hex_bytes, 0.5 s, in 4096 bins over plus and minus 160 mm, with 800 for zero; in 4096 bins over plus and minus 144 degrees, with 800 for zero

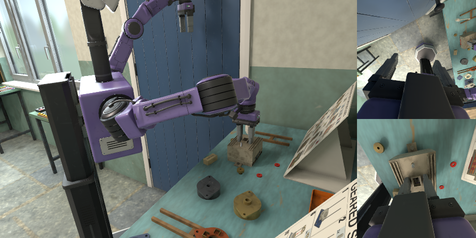R 236 460 869, 0 100 0, 82 0 -58, 35. L 38 40 1317, 0 100 0, 34 0 -94, 94. Base. Camera 543, -3 37 93, 100 8 0

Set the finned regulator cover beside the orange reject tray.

8028006FD800800800FE9800800800800800800000800800800
